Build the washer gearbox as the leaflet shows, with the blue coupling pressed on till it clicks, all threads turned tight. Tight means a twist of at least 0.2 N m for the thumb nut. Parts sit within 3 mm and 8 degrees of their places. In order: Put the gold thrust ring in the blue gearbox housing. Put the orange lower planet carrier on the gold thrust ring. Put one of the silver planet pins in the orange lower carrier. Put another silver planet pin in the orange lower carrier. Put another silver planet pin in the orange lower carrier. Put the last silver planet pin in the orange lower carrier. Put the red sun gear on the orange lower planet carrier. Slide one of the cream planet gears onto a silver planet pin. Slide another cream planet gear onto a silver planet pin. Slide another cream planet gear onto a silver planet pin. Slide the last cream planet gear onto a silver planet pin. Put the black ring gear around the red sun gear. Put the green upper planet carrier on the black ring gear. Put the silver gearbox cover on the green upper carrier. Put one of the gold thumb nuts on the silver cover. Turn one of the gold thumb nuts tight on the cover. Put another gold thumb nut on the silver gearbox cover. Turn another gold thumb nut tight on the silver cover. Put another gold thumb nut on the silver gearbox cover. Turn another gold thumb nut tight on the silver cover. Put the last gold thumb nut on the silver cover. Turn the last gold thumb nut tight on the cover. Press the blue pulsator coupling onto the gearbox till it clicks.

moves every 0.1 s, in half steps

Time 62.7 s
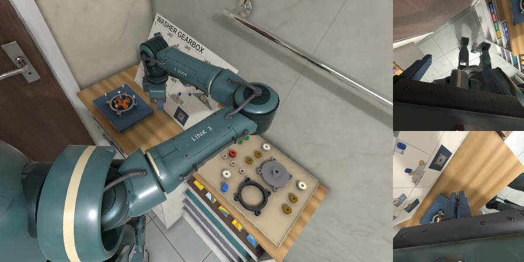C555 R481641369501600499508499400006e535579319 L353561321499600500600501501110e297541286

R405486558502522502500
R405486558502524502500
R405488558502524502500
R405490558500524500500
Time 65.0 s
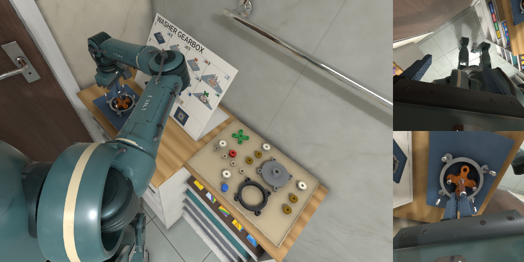C555 R435658397500600500470500405006e492586351 L353561321499600500600501501110e297542286

R500512500
R500510500
R500510500
R500506500
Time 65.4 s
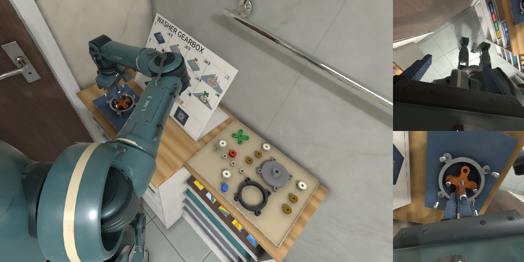C555 R435661397500600500470500405006e491587351 L353561321499600500600501501110e297542286

hold
hold
R500500500500500498510
R500500500500500498507
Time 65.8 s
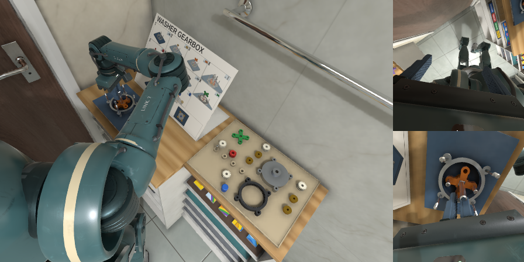C555 R435661397501600500470500405012e491588351 L353561321499600500600501501110e297542286

hold
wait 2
R500490502
R500478500
R500456500
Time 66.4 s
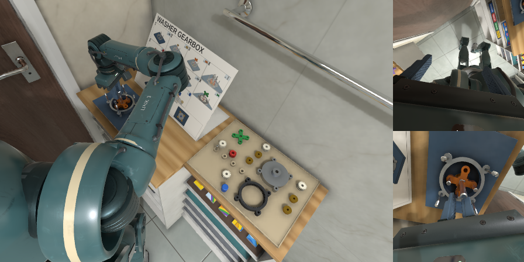C555 R435659397501600500470500405013e491586351 L353561321499600500600501501110e297542286

R502436498500498502507
R506422495
R517422488500496500500
R545448467500490498500
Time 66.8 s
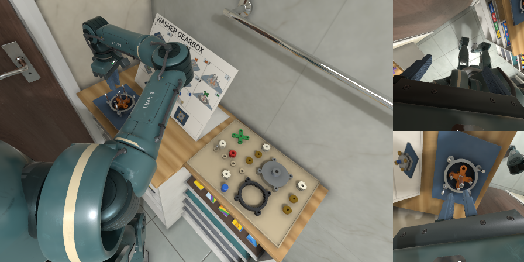C555 R436646396500600500471500404020e495579349 L353561321499600500600501501110e297542286

R573478448500484500500
R588498441500482500500e596488452
R592504438500482500500
R592510436498482500500
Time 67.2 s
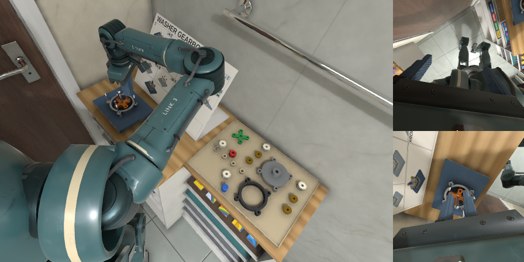C555 R454641384501600501484501401020e514576340 L353561321500600500600500501110e297542286

R592510436498482500500
R592512436498480498500
R590514436500480498500
R590514436500482500500
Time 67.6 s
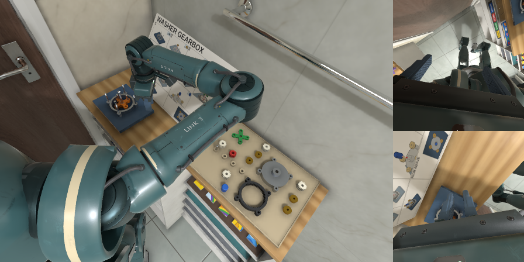C555 R473644370501600501498501400020e531579324 L353561321500600500600500501110e297542286

R590514436498482500500
R590514436498480500500
R590514438500480500500
R590516438500482498500
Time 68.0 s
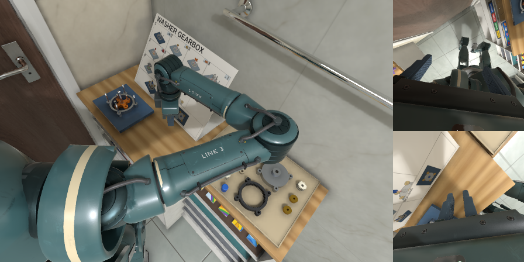C555 R492646357500600501512501401020e544585303 L353561321500600500600500501110e297542286

R592516436498482498500
R595516442498480500500
R598514454500480500500
R604516473500480500500
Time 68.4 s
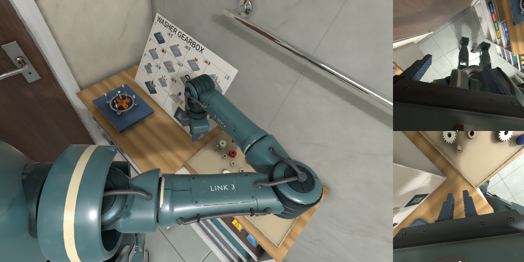C555 R512650345500600501526501403020e549590279 L353561321500600500600500501110e297542286

R600516494498480498500
R581526508498484498500
R558534514500490500500
R533534511500494500500
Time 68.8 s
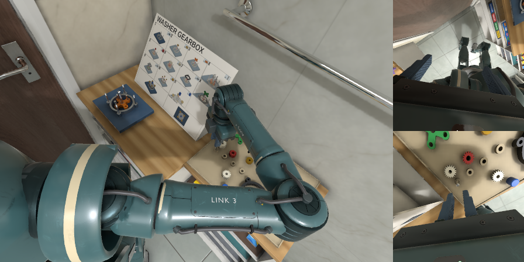C555 R530655345500600500537500407020e549591273 L353561321500600500600500501110e297542286

R513526505
hold
R500504502
hold
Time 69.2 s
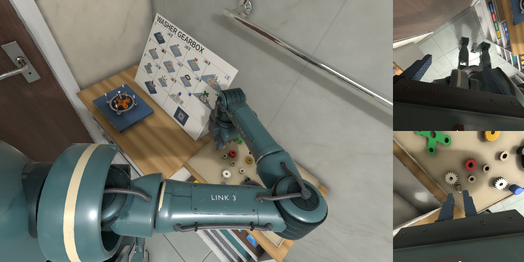C555 R532658346500600500538500408020e549591274 L353561321500600500600500501110e297542286

hold
R498510498
R498520498502500498500
R500528498
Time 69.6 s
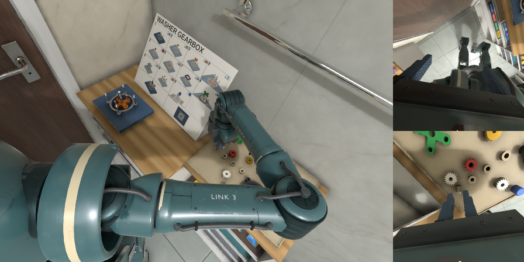C555 R532661346501600500538500407020e549591274 L353561321499600500600501501110e297542286

R500530500
R500524500
R500514500
R502506500
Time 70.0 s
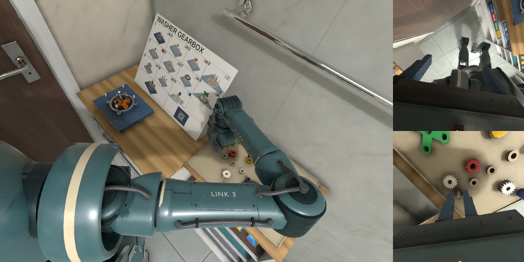C555 R531665346501600500538500408020e549591275 L353561321499600500600501501110e297542286

hold
hold
R500500500500500500480
hold
